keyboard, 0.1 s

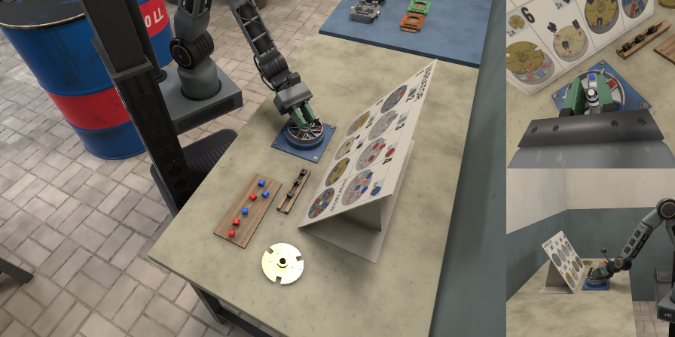R 119 635 655, 46 44 -77, -85 -1 -52, 23. Base. Camera 706, -4 79 61, 100 5 0

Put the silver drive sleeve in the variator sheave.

> z15
